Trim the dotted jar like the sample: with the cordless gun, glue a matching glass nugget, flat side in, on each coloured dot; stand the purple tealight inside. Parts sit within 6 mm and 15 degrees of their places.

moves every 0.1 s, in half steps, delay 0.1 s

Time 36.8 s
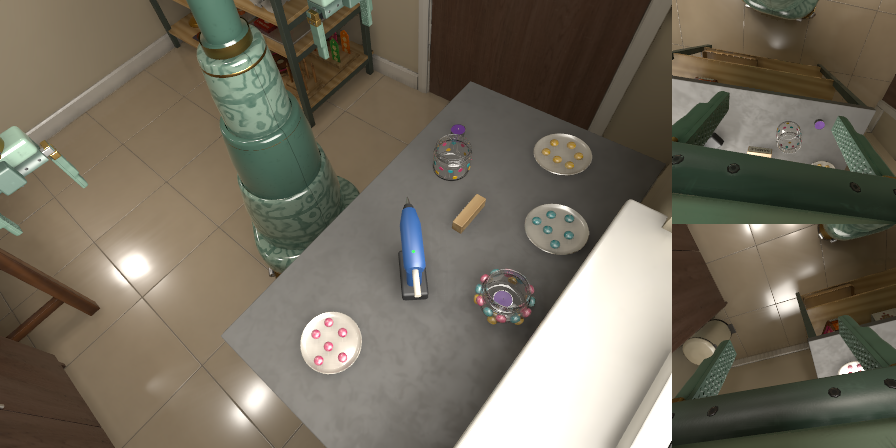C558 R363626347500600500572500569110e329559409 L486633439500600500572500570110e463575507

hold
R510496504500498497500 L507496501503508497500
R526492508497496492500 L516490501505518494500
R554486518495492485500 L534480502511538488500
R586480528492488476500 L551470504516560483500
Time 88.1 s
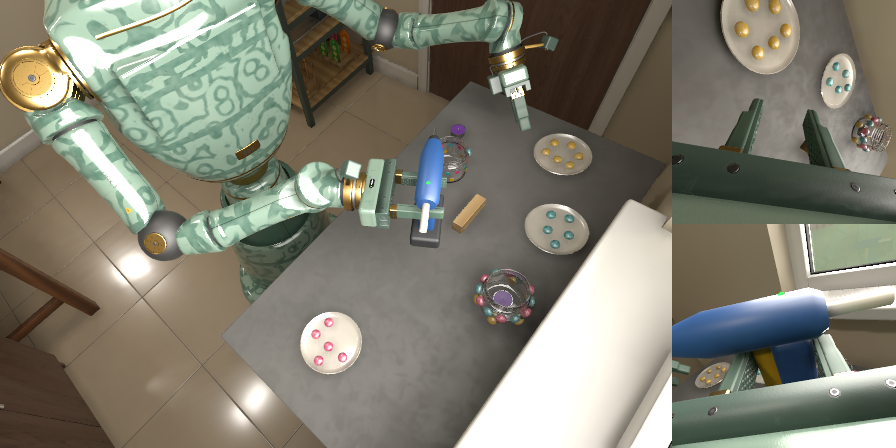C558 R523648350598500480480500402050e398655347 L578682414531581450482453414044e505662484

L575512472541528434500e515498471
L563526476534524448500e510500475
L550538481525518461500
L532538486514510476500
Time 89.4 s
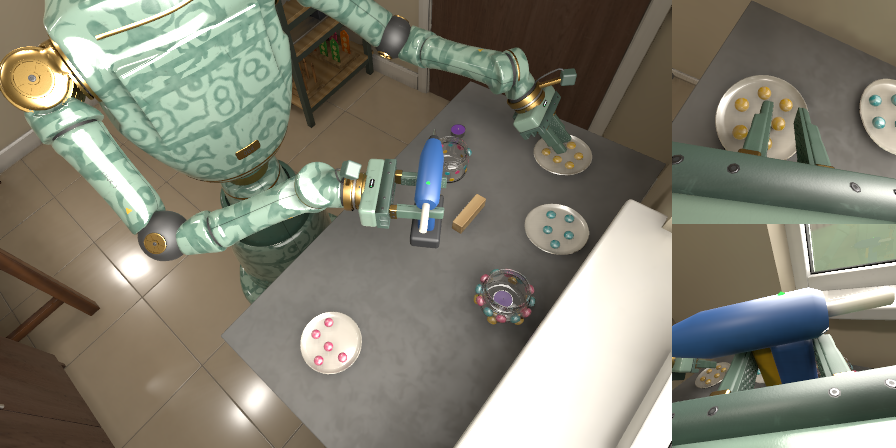C558 R523648350598500480480500402050e398655346 L597693407561571465450500413024e509661475

L501538498
L500532500
L499522502
L499512502
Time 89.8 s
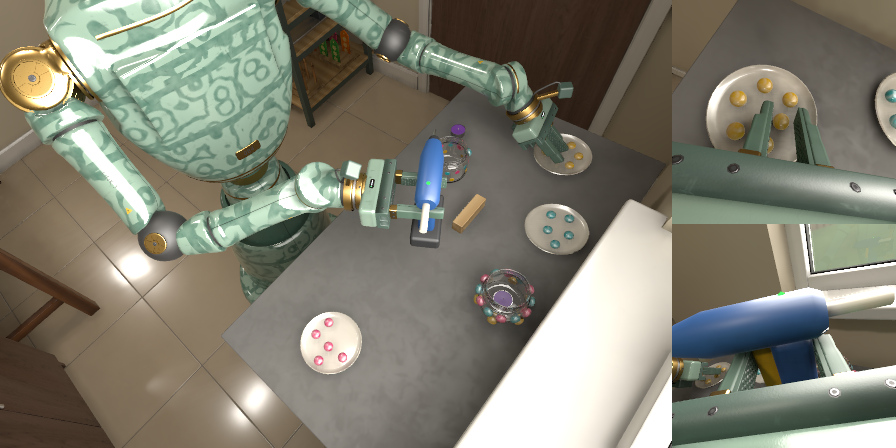C558 R523648350598500480480500402050e398655346 L598701407562571465450500413024e509662473

Le495504494
L500500500
hold
hold
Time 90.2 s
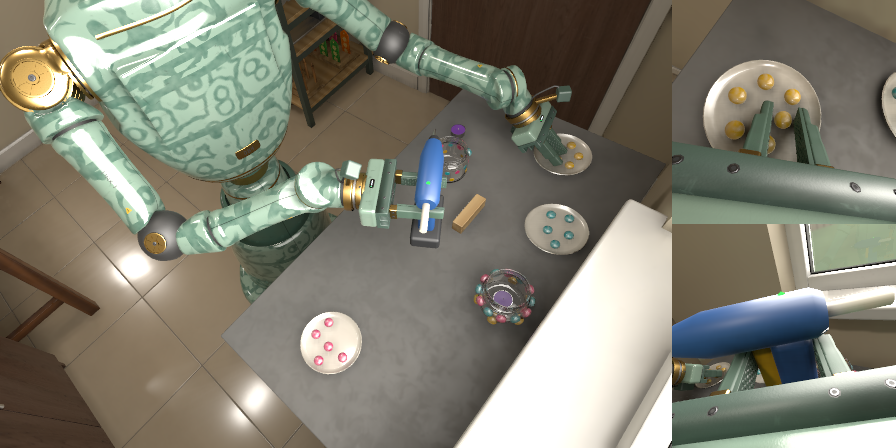C558 R523648350598500480480500402050e398655347 L598702407562571465450500413024e508663472

L499498502500500500491
hold
hold
hold
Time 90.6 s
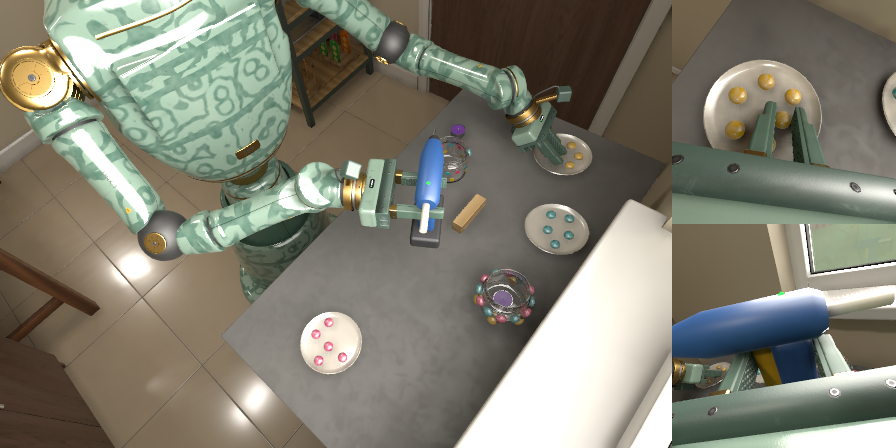C558 R523648350598500480480500402050e398655347 L598702407562571465450500413018e508663472

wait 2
L498490499
L498476499499500502500
L494452498493496503500
L488430496485494507500
L474410492471488514500e495504511
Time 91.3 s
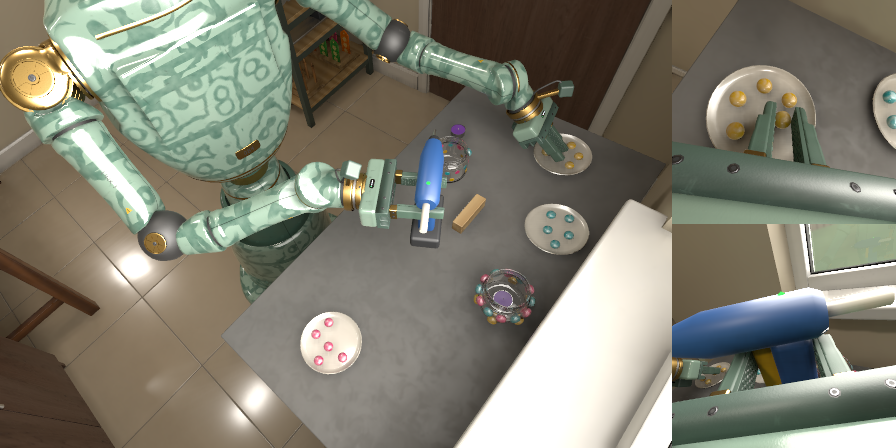C558 R523648350598500480480500402050e398655347 L597697406561571464451498413018e508662473

L458402487457480524500e484512506
L436408480441474539500e474520499
L417416476432472552500e467524494
L403426474433470565500e469522493
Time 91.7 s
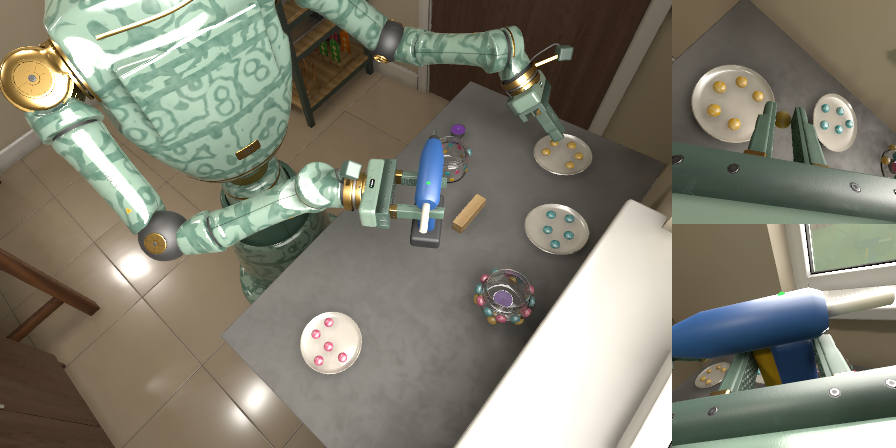C558 R523648350598500480480500402050e398655346 L588678404555568451467464413018e505664475

L395430473437472576500e477514494
L390434472448474585500
L389436474459478591500
L388436478474478597500
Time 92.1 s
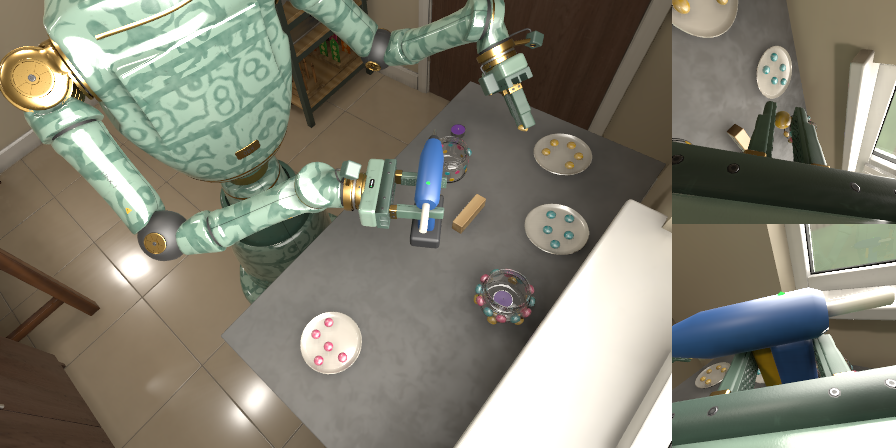C558 R523648350598500480480500402050e398655347 L567663398532564430515424437018e501667474

L387436480486480600500
L387436480502478602500
L389438481513478600500
L402446480521480585500e572416519
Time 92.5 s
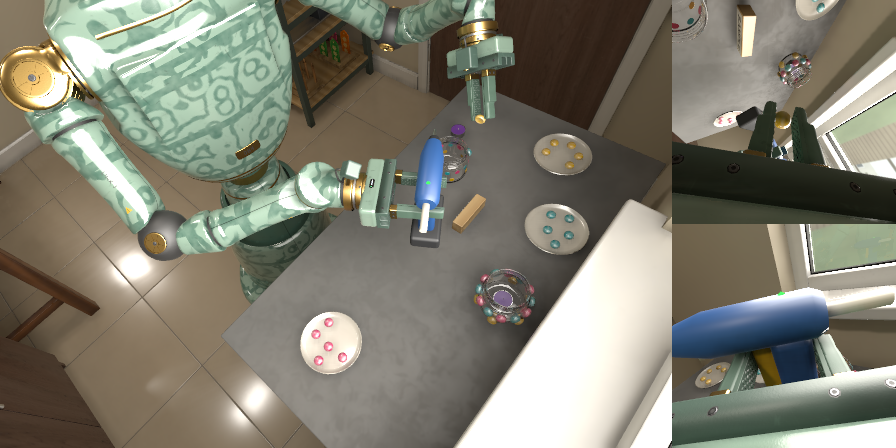C558 R523648350598500480480500402050e398655347 L543650394498567426572449453018e511657482

L420458476522484566500e557430498
L443474470517488541500e539454483
L464486468510494521500e523480474
L479492473
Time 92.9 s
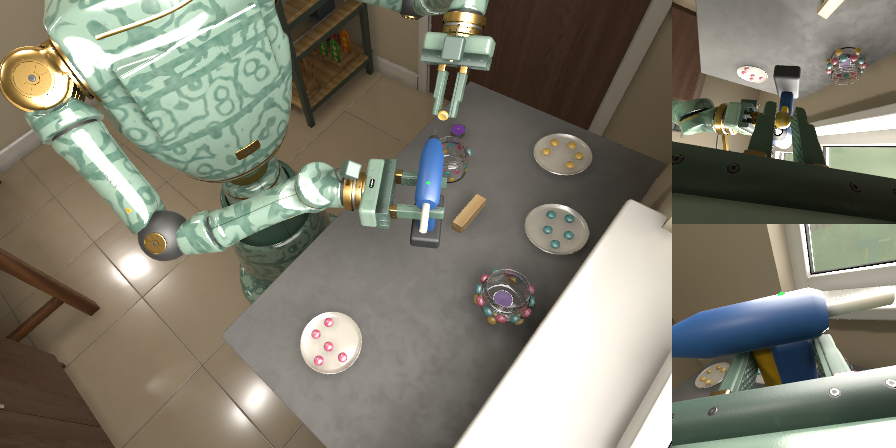C558 R523648350598500480480500402050e398655347 L526642389474571434591496459018e524643483

L488496482
hold
hold
hold
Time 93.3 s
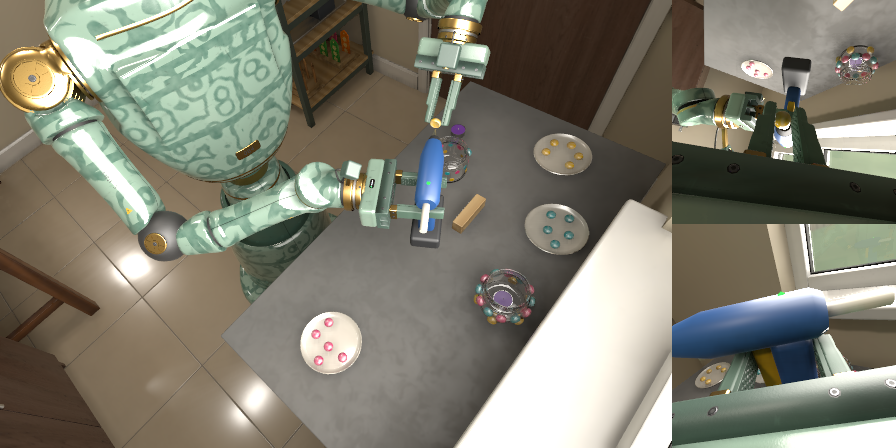C558 R523648350598500480480500402050e398655346 L523641384472571435592500460018e525642479

L501500498
R499498502500500500490
R499498502500500500490 L501500498
R499498502501500498490
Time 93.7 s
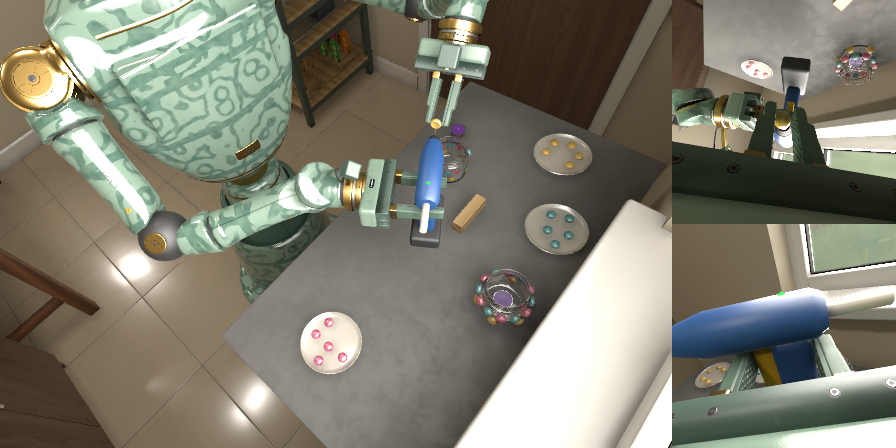C558 R523648350598500480480500402048e398655346 L524641384472571435592500460018e525642479

hold
hold
hold
R499496502500500500490
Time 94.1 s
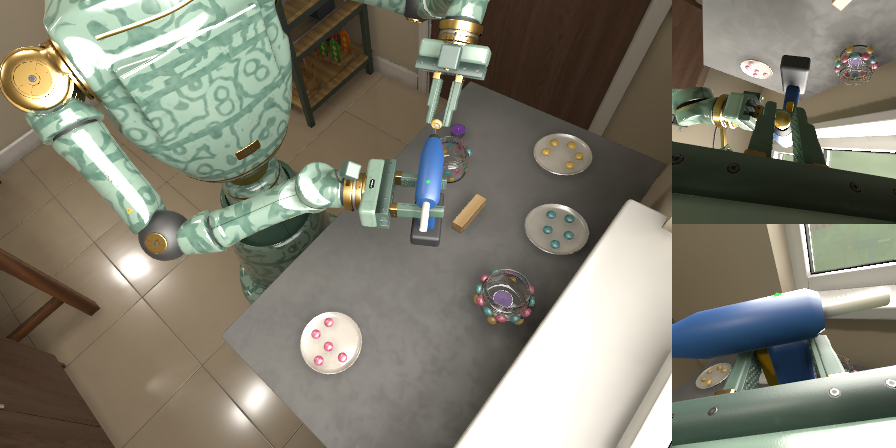C558 R523648350598500480480500402045e398655347 L524641384472571435592500460018e525642479

hold
hold
hold
R498498499500500500510 L501500508
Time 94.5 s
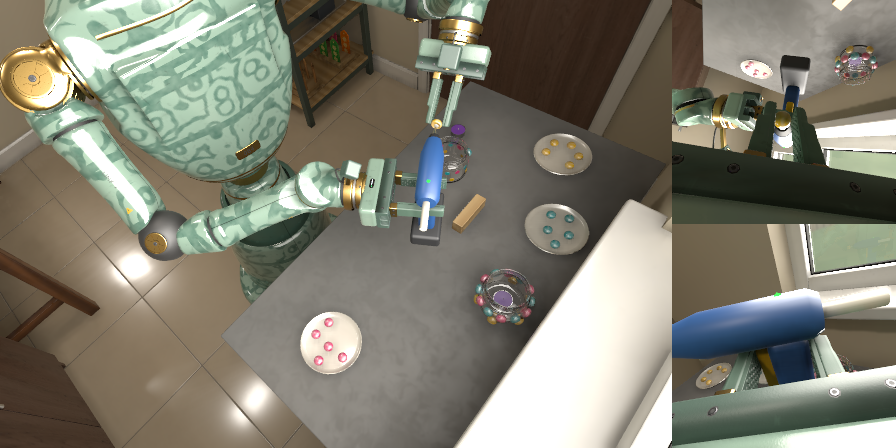C558 R523648350598500480480500402044e398655347 L524641384472571435592500460018e525642479

R498498499500500500504 L507504517
L517516531502504497500
L530532545505508493500
L543556557507516493500e481510531
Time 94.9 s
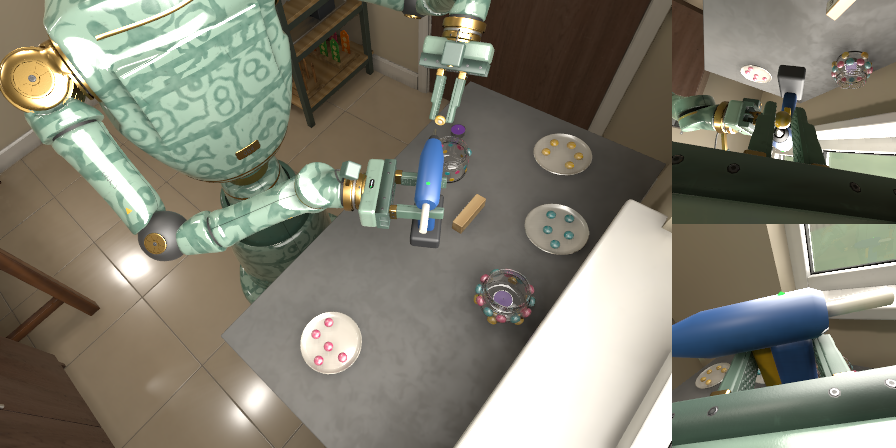C558 R523648350598500480480500402050e398655347 L527644389472572436591499458018e524642482

L553576564510524492500e480514525
L556586566509530494500e484512516
L555590568508534496500e491508506
L555592568504538501500e499506494
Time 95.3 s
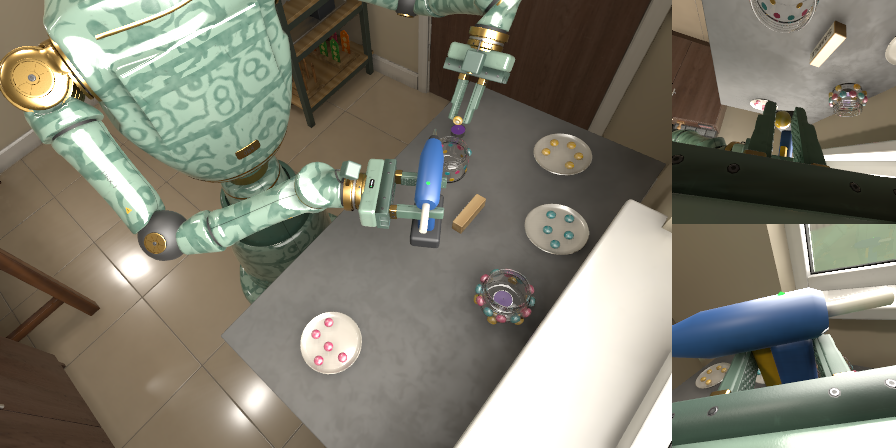C558 R523648350598500480480500402050e398655347 L538660402464576446582498442018e521644488

L554590567501540506500e508502481
L550582562497540508500e515498469
L543570554496536509500e517494458
L530550541495526507500
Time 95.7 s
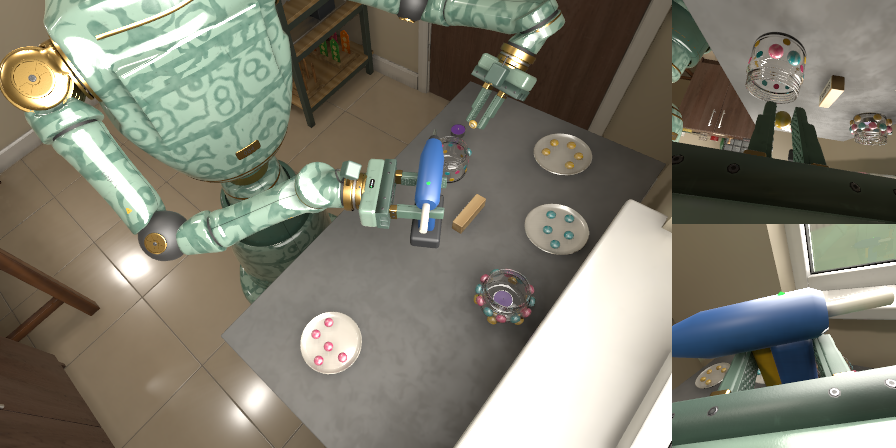C558 R523648350598500480480500402050e398655347 L550678415447573458562500422018e522645484

L519532525497518505500
L509516511
hold
hold
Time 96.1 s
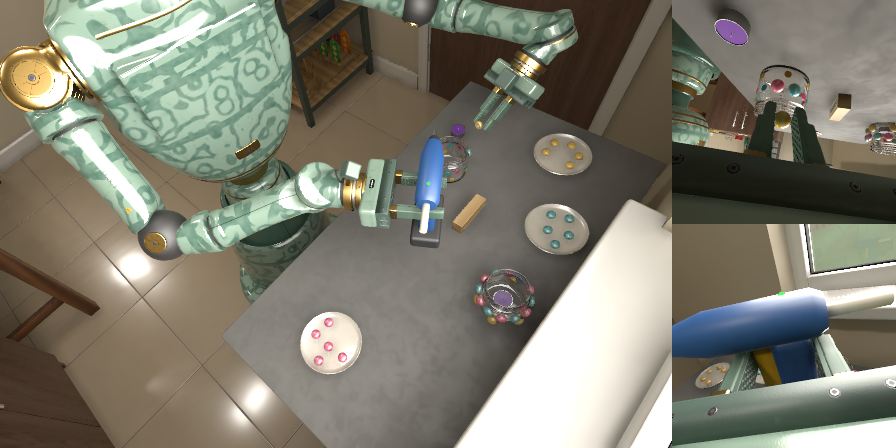C558 R523648350598500480480500402050e398655347 L554684420440570463553501415018e524644478

hold
L497512500
L494528498
L489552495
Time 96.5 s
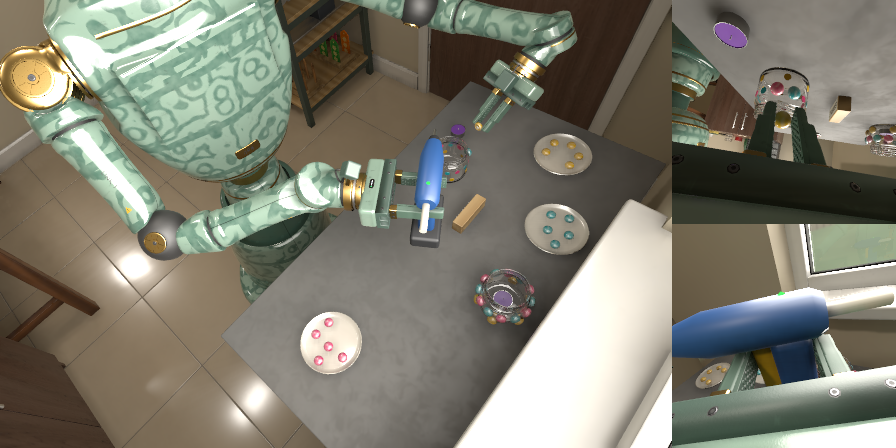C558 R523648350598500480480500402050e398655347 L553686420440571463553501415018e524644477

L487568491498500499500
L484566489
L479554488
L479534488
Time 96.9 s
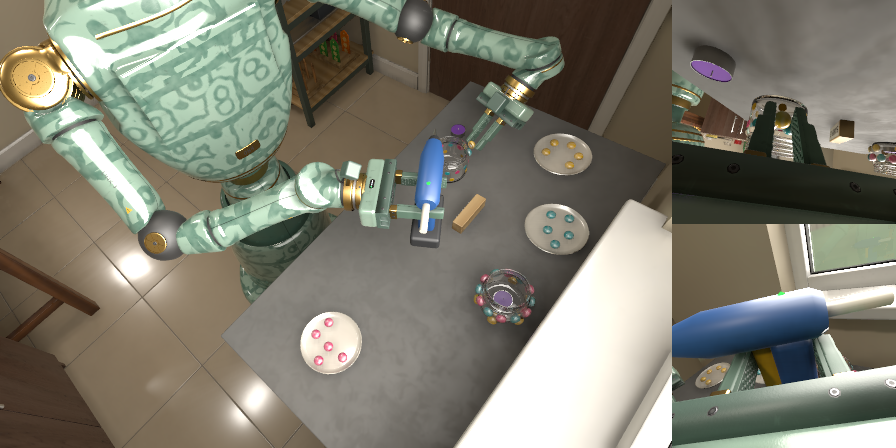C558 R523648350598500480480500402050e398655347 L550699418440570462553500415018e520651473

L481514489
L484504491
L489500495
L493498495
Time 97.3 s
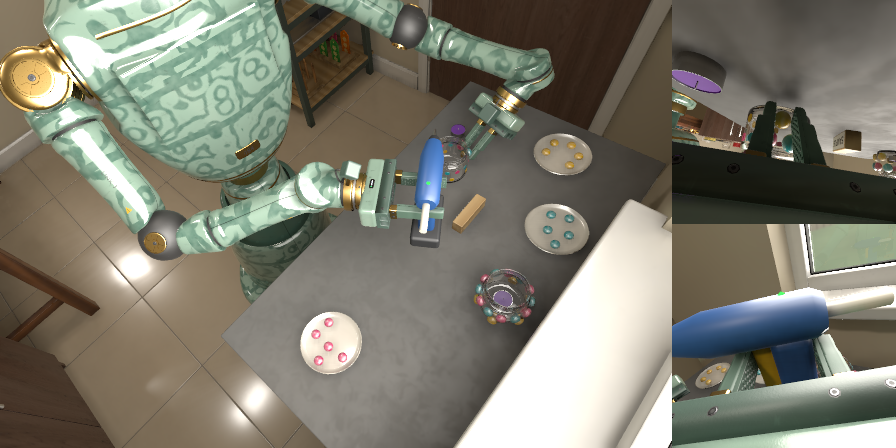C558 R523648350598500480480500402050e398655347 L547703416440571462553500415018e517654472

L494498498
L494498498
L494498498500500500510
L495498497500500500506
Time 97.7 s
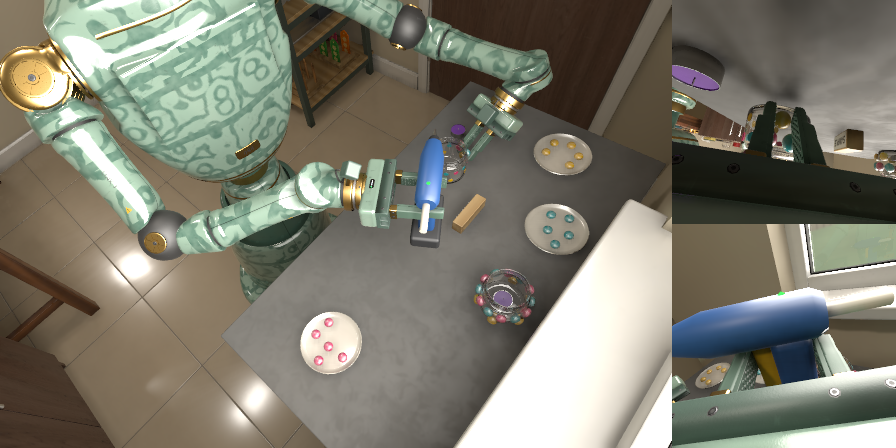C558 R523648350598500480480500402050e398655347 L546703415440571462553500415022e517654473

hold
L497498500
L497498500
hold
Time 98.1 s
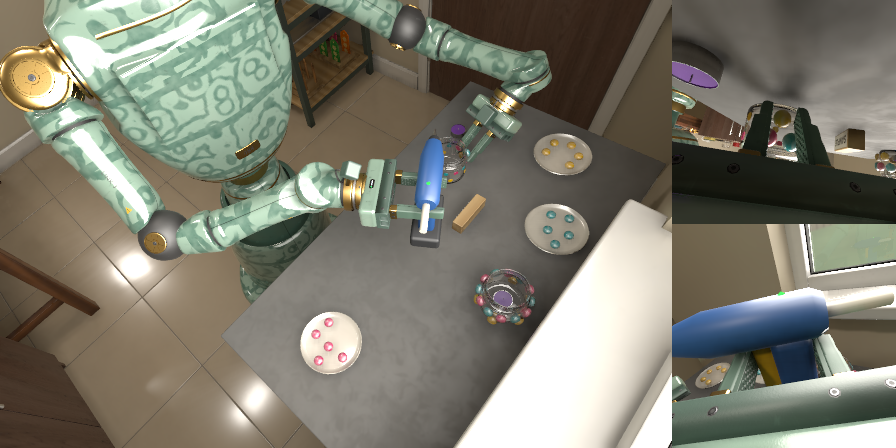C558 R523648350598500480480500402050e398655347 L545703415440571462553500415024e517655473

L498498499
hold
hold
L497498500
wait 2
L503500502
L507498505
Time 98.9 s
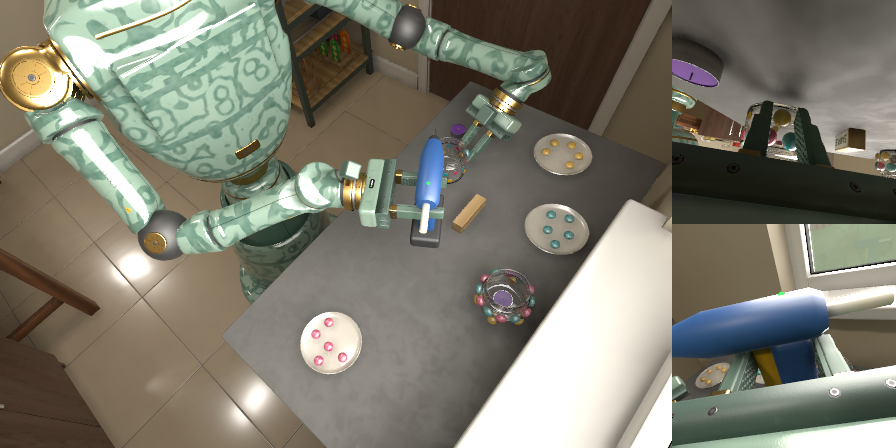C558 R523648350598500480480500402050e398655347 L545702415440571462553500415024e517655473

L513494509
L519488515500500497500
L523466516501502496500e511486508
L524442514501502491500
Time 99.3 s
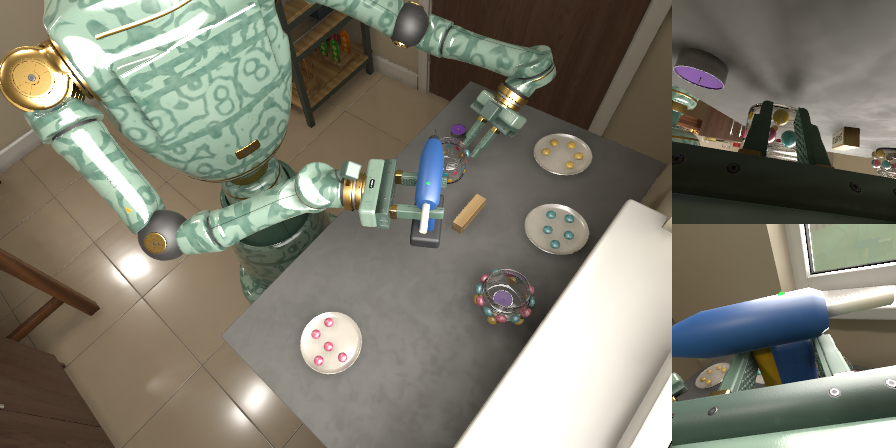C558 R523648350598500480480500402050e398655347 L549701417441571462553499415024e518653473

L524424507503504482500
L524420497504506476500
L529438479504512466500
L535464461505516455520
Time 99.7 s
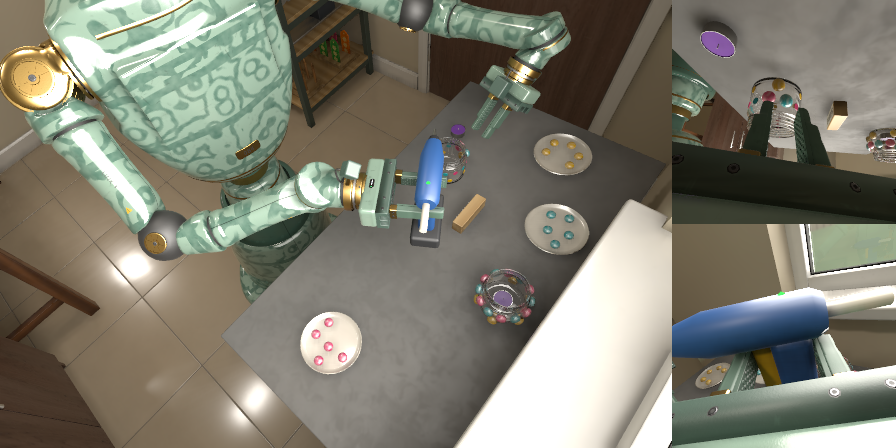C558 R523648350598500480480500402050e398655347 L554685417451580466549494413024e522647478

L541484445503520446500e497518452
L543498438502524441500
L546502434500530437500
L547500436500536434500
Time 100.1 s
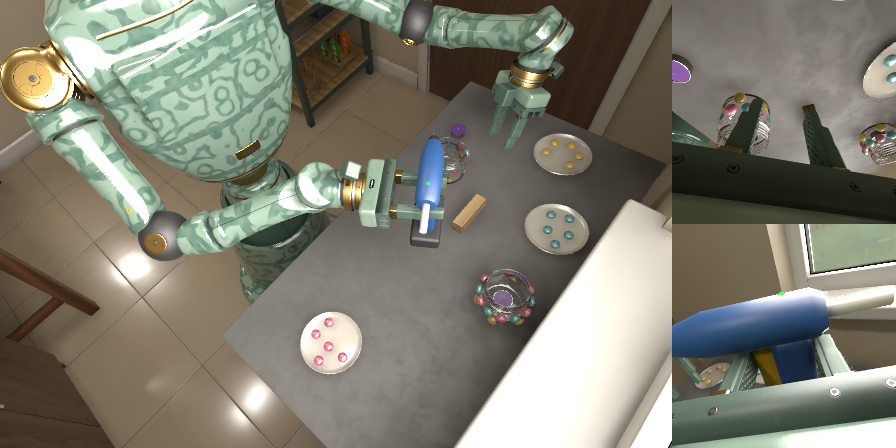C558 R523648350598500480480500402050e398655347 L563683406481595474529480407044e522649469

L547500433501540432500
L547498433501542432500
L545496432500546430500
L545498432500548430500
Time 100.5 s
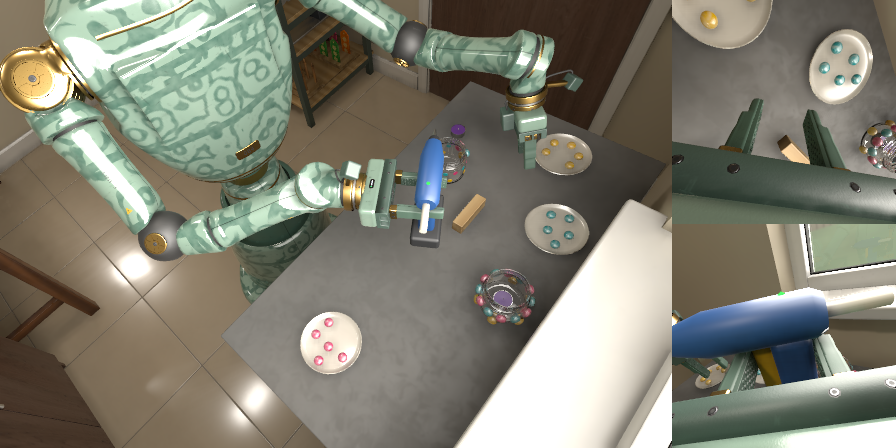C558 R523648350598500480480500402050e398655347 L573682391520594474489475404044e518655458

L542504432500550434500
L539514437501548440500
L531528446503538451500
L524538456501528464500
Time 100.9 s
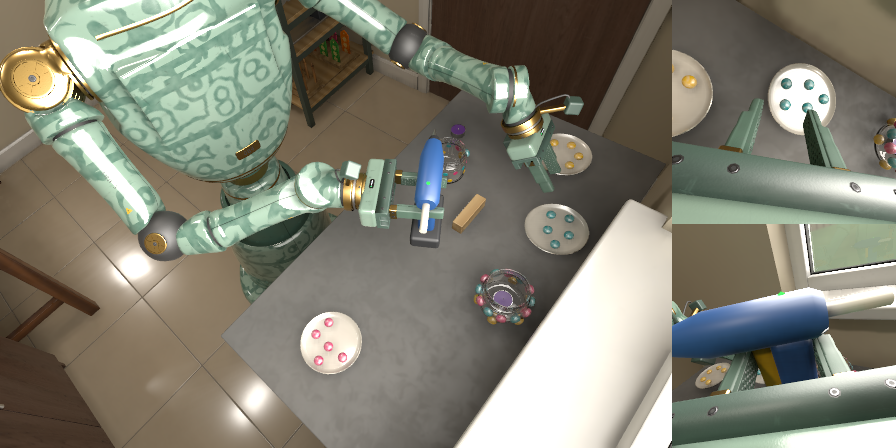C558 R523648350598500480480500402050e398655347 L582684377549578462449491414044e517656458

L515536469499518477500
L507528483499510487500
L502516494
hold
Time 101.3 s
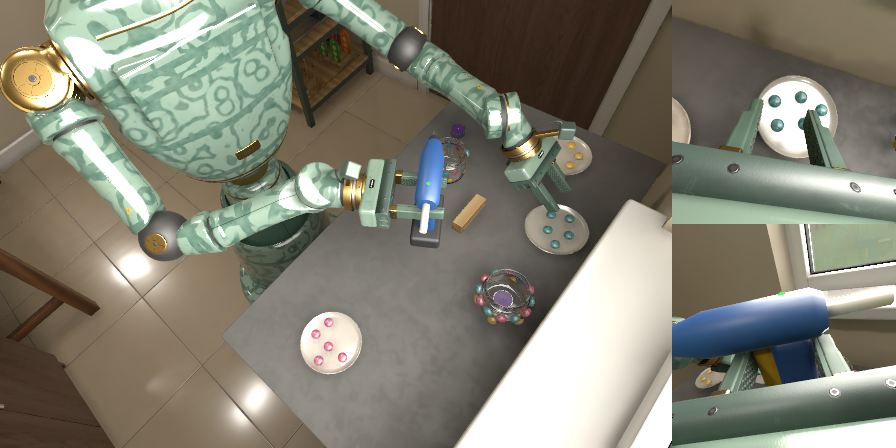C558 R523648350598500480480500402050e398655347 L585690371556571457439500421044e516656456

L499500502500502500500
hold
hold
L498508499500500500480
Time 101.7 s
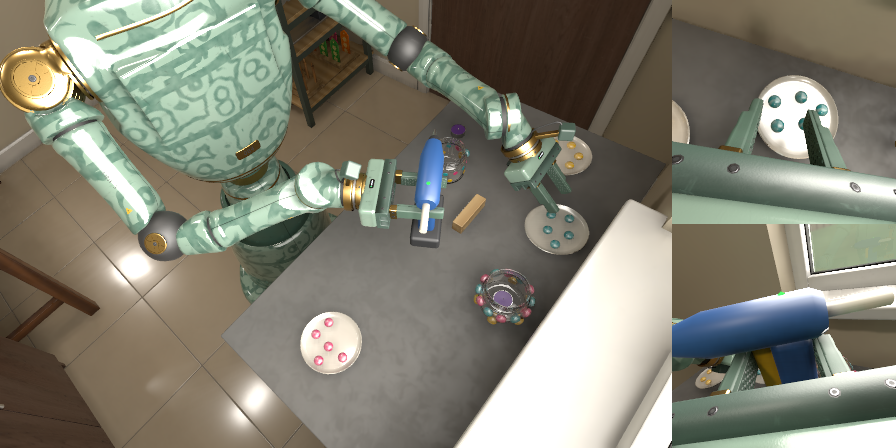C558 R523648350598500480480500402050e398655347 L585691371556571456438500421044e516656457

L500518500
L501530498500498500500
L500538500
L500538500
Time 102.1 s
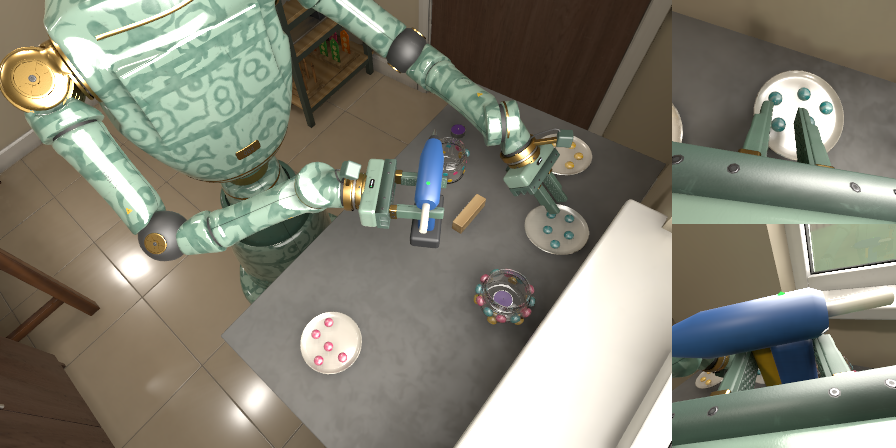C558 R523648350598500480480500402050e398655347 L585696371556571457439500421024e516657456

L500532500
L498522499
L497514500
hold
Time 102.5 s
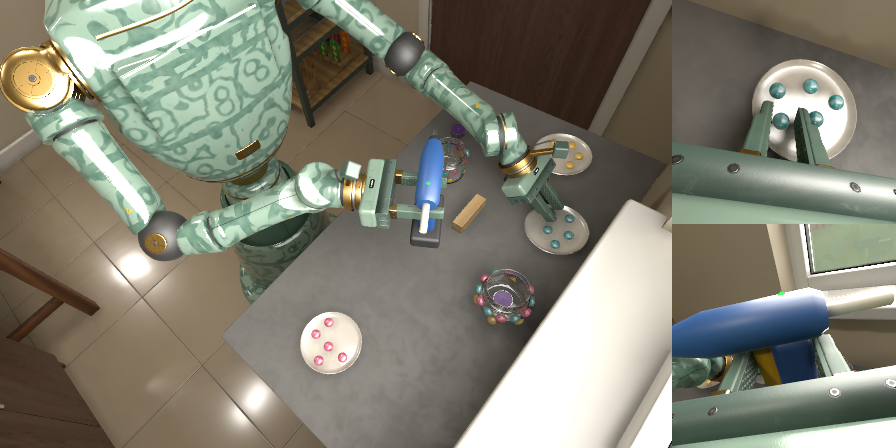C558 R523648350598500480480500402050e398655347 L586702370556571457439500421024e514658454

hold
L499498502500500500491
hold
hold
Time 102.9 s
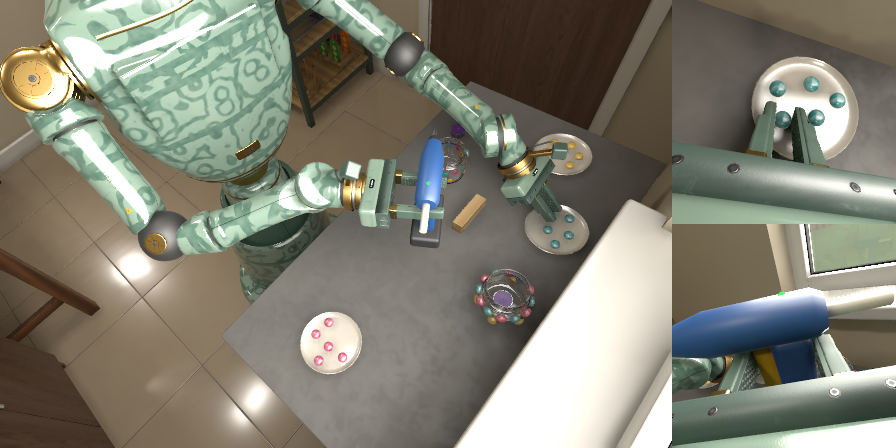C558 R523648350598500480480500402050e398655347 L585703370556571457439500421018e514658454

hold
L500498500500500500497
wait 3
L499490502
L499476502e499500502
L496454502495498504500e500498507
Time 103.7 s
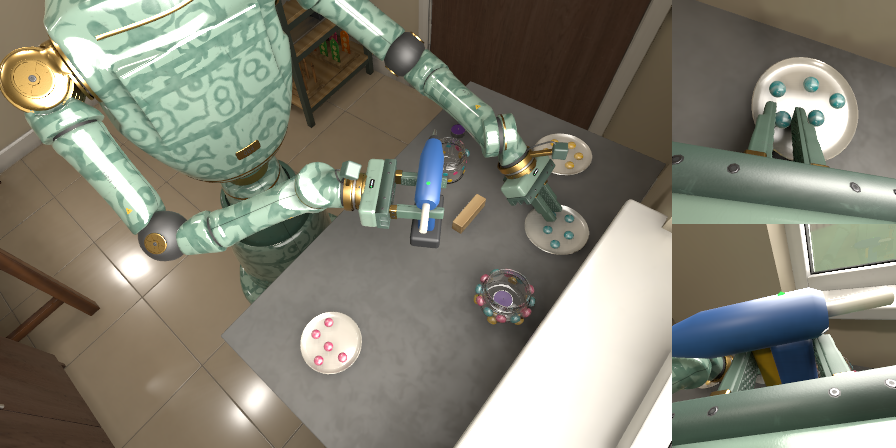C558 R523648350598500480480500402050e398655347 L586702370556571457439500421018e514658454

L489432502489494509500e504496512
L479412505479488520500e507498522
L465404508468482532500e502502526
L445408516458474546500
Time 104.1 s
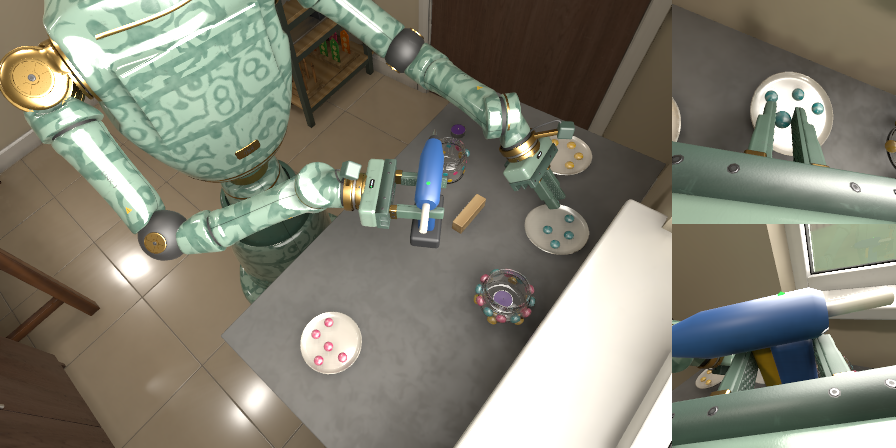C558 R523648350598500480480500402050e398655347 L583689371553571453443489419018e515657457

R499496502 L429414521450466561500
L417426528451462573500
L411430530454460583500
L408434531464458590500
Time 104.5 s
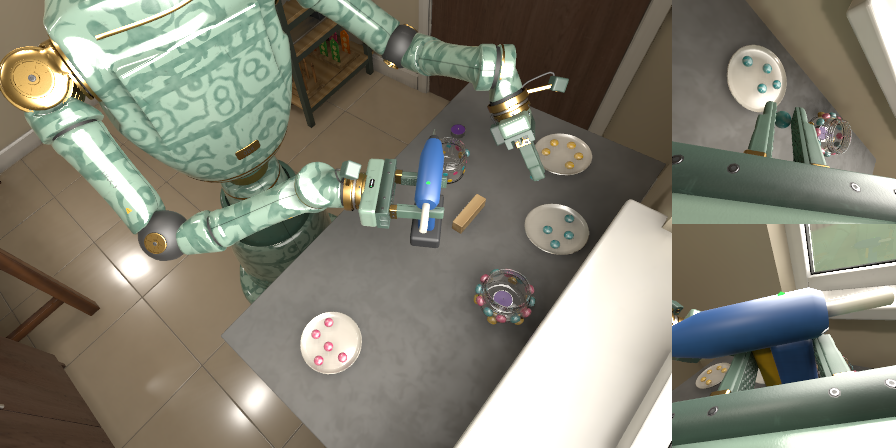C558 R523648350598500480480500402050e398655347 L569671375535571439477444421018e512660464

L407434532472458595500
L406434534483460598500
L404434536492460599500
L404434536503460597500
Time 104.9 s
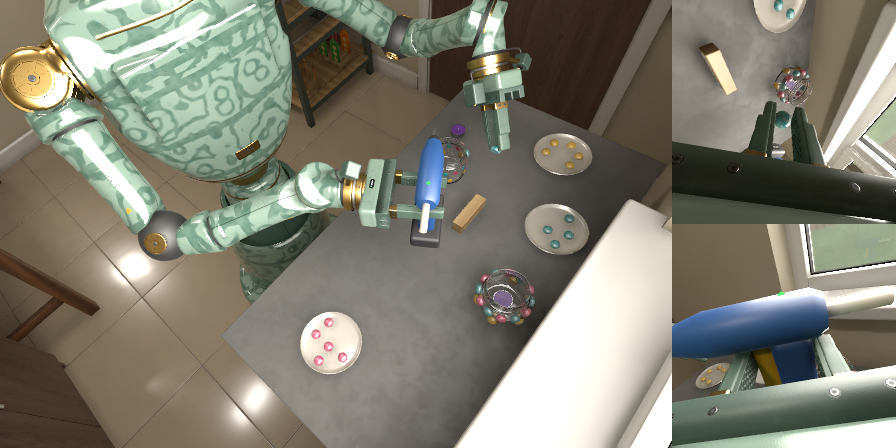C558 R523648350598500480480500402050e398655347 L550657382508571430542435437018e514658472

L408436534511462593500e538436554
L418446523516468579500e534440538
L431458508515476562500
L451474490511484540500
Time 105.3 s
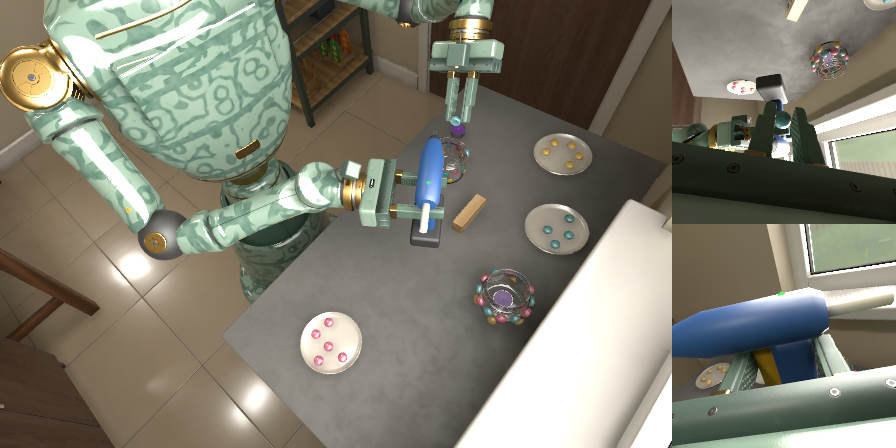C558 R523648350598500480480500402050e398655347 L531644389481572433587480454018e522646483

L469486478506492519500
L482494477501498508500
L490498483
L496498492
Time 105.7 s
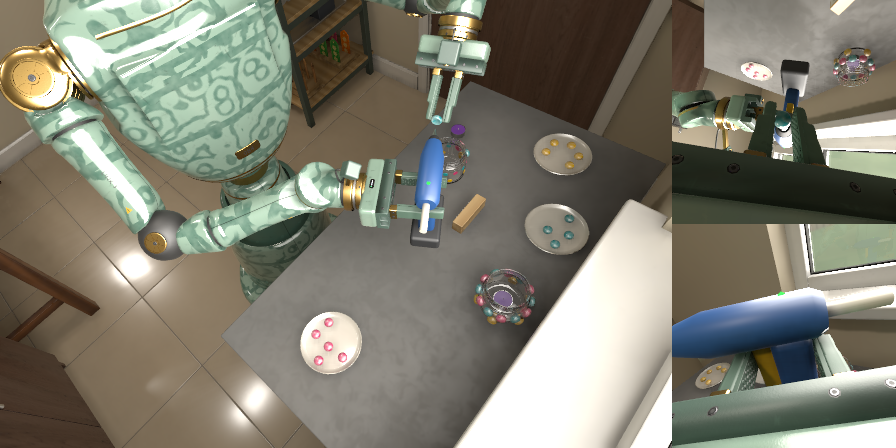C558 R523648350598500480480500402050e398655347 L524641386472571435592500460018e525641481

hold
hold
hold
L498500499
R499498502500500500490 L500500497
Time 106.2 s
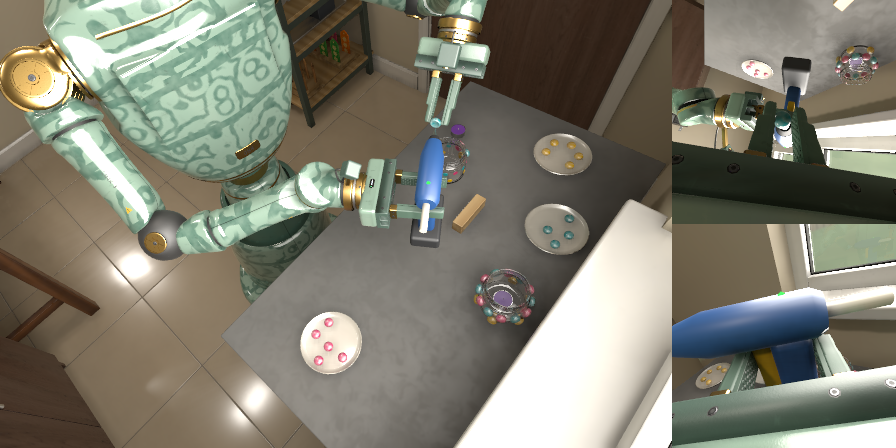C558 R523648350598500480480500402050e398655347 L523641385472571435592500460018e525641480

R499498502500500500490
R499498502500500500490
hold
hold
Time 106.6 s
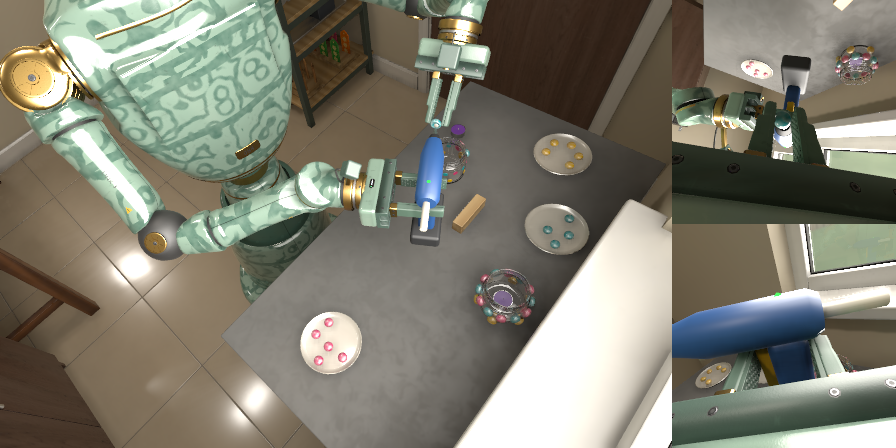C558 R523648350598500480480500402045e398655347 L524641384472571435592500460018e525641480

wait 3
R498498499500500500510 L504500508
R498498499500500500505 L507504517500500497500
L512516535493498493500e475522536
L518532551488496486500e450546551
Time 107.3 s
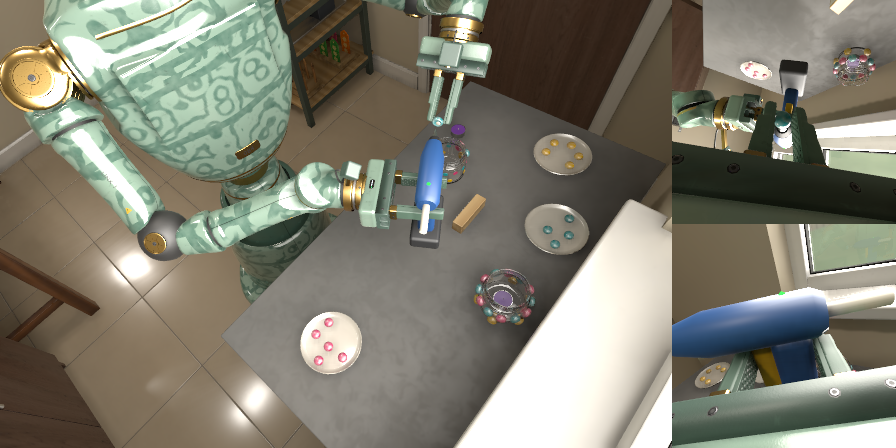C558 R523648350598500480480500402051e398655347 L525642387473570434592498460018e525641481

L523554565483494476500e412574556
R499496502 L528570575480492466500e374596551
L529582584480488459500e344604535
L531588585484486457500e328596512
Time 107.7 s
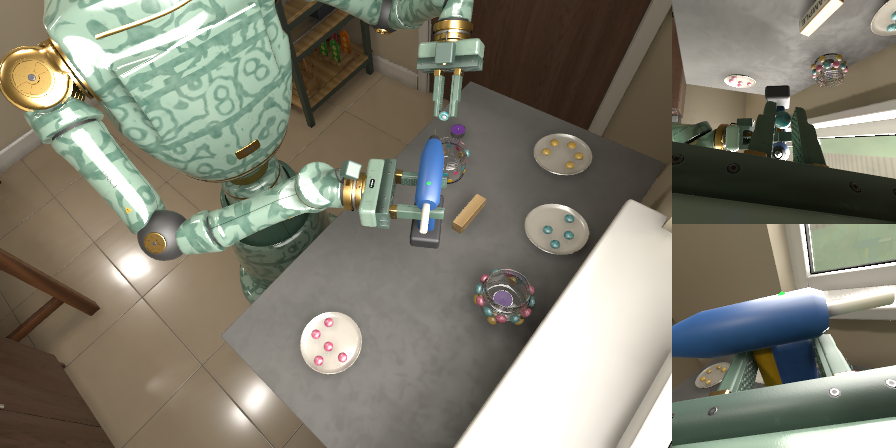C558 R523648350598500480480500402051e398654347 L530654401489564424591476466018e507656492

L531590585489486453500
L531590585492484453500
R499498502 L528586583495484455500e353540456
L523576572499486460500e386526450
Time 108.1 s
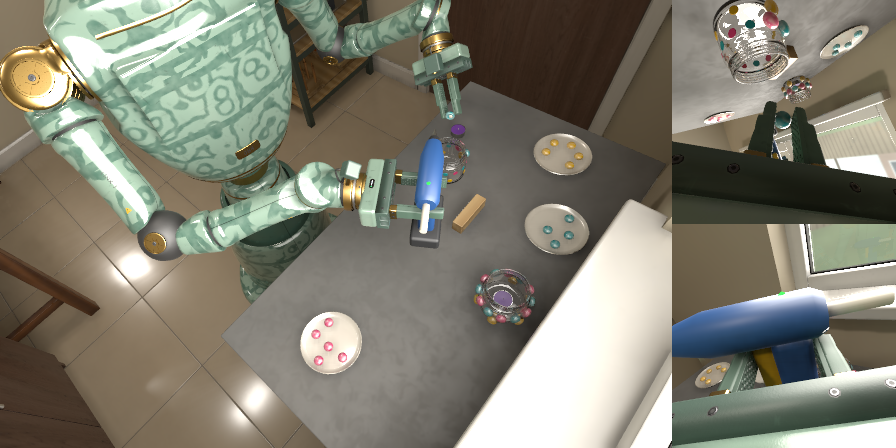C558 R523648350598500480480500402051e398655346 L537673418517555418580444479018e472672492

L517556553502488470500e424514459
L510536534504492481500e453506472
L504518515502496490500
hold
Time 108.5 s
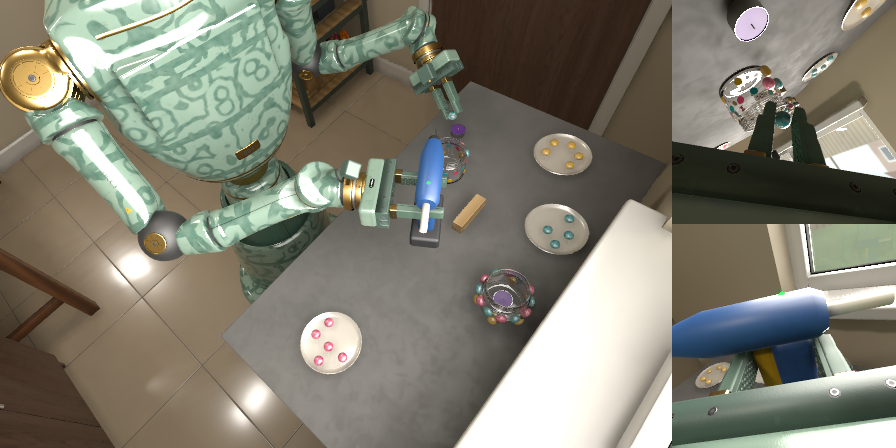C558 R523648350598500480480500402051e398655346 L541683429533551420569430484018e454676484

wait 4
L500498500
hold
L500498500
hold
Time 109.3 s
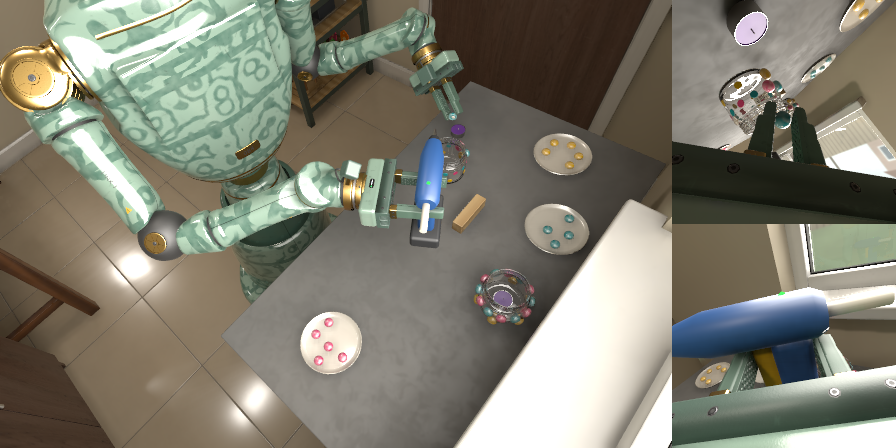C558 R523648350598500480480500402051e398655347 L541683428534550420569429484018e453676483

hold
L498510496
L496524492
L495542487499500502500
L493554483
